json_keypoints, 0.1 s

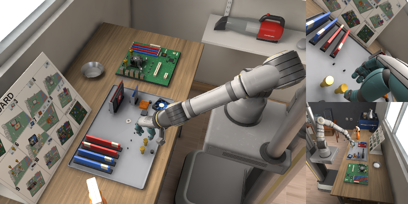R 385 240 65, 0 0 -100, 96 -27 0, 26, tips 12 20 105, 17 59 106, 3 59 105. Base. Camera 207 797 926, 18 -63 -76, -95 -31 3
{"arm": {"points": [384.6, 240.8, 184.6, 362.4, 246.6, 64.6, 407.0, 234.3, 64.7], "thumb": [12.3, 19.9, 104.6], "index": [17.4, 58.9, 105.7], "middle": [2.8, 58.7, 104.7]}, "base": [0.0, 0.0, 0.000]}

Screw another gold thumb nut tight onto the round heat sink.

{"arm": {"points": [383.4, 244.3, 179.7, 360.8, 250.3, 59.8, 405.6, 238.6, 59.7], "thumb": [12.2, 19.8, 104.6], "index": [17.5, 58.8, 105.7], "middle": [2.8, 58.8, 104.7]}, "base": [-0.1, -0.1, 0.000]}
